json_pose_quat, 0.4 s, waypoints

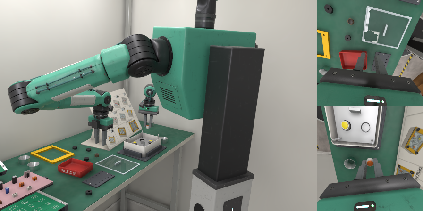R 626 -118 105, 1 1 -100, 71 70 1, 20. L 425 248 130, 0 0 -100, -87 -49 0, 29. Base. Camera -769 688 635, 82 -51 -24, -52 -85 6
{"right": {"position": [0.626, -0.118, 0.105], "rotation": [0.002, 0.387, 0.922, 0.004], "gripper": 0.020}, "left": {"position": [0.425, 0.248, 0.130], "rotation": [0.001, -0.863, 0.506, 0.000], "gripper": 0.029}, "base": [0.000, 0.000, 0.000]}

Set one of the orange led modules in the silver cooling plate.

{"right": {"position": [0.565, -0.050, 0.118], "rotation": [-0.002, 0.387, 0.922, 0.000], "gripper": 0.000}, "left": {"position": [0.425, 0.249, 0.129]}}
